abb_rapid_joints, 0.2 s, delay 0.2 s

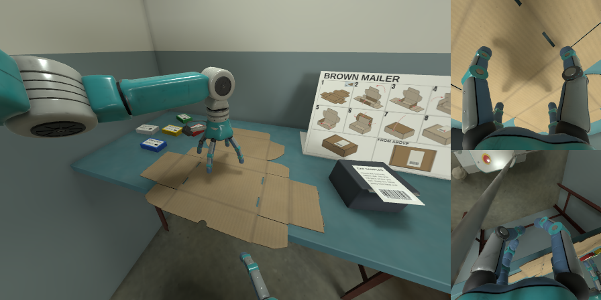R joints 25 18 -85 117 3 -85 61, 218 0 771, 34 26 -90, 74 52 43, 75, tips 0 -11 123, 27 0 127, 0 78 116, -27 0 126. L joints 48 25 -43 73 50 -93 -49, 513 185 830, 0 -1 -100, 1 100 -1, 126, tips 0 73 123, 73 0 123, 0 -73 123, -73 0 123. Torso joints 505. Base. Head 21 35. Camera 159 31 1117, 77 29 -57, 35 -94 0
T_ROB_R: MoveAbsJ [25.1,18.3,-84.8,117.1,3.4,-85.3,60.7], vmax, fine, tool0;
T_ROB_R: g_MoveTo 75.4;
T_ROB_R: Set_thumb [0.0,-10.6,123.4];
T_ROB_R: Set_index [27.2,0.0,126.7];
T_ROB_R: Set_middle [0.0,78.2,116.3];
T_ROB_R: Set_ring [-27.2,0.0,126.4];
T_ROB_L: MoveAbsJ [47.6,25.1,-43.4,72.7,49.7,-92.6,-49.4], vmax, fine, tool0;
T_ROB_L: g_MoveTo 126.1;
T_ROB_L: Set_thumb [0.0,72.6,123.2];
T_ROB_L: Set_index [72.5,0.0,122.9];
T_ROB_L: Set_middle [0.0,-72.8,123.1];
T_ROB_L: Set_ring [-72.8,0.0,123.1];
Set_torso [505.4];
Set_base [0.0,0.0,0.0];
Set_head [20.7,34.5];

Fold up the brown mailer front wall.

T_ROB_R: MoveAbsJ [25.1,18.4,-84.8,116.8,3.4,-85.0,60.7], vmax, fine, tool0;
T_ROB_R: g_MoveTo 82.0;
T_ROB_R: Set_thumb [0.0,-9.6,123.1];
T_ROB_R: Set_index [12.6,0.0,123.5];
T_ROB_R: Set_middle [0.0,86.7,113.0];
T_ROB_R: Set_ring [-12.6,0.0,123.7];
T_ROB_L: MoveAbsJ [47.5,25.1,-43.5,72.6,49.6,-92.4,-49.5], vmax, fine, tool0;
T_ROB_L: Set_thumb [0.0,72.7,123.1];
Set_head [20.6,34.6];
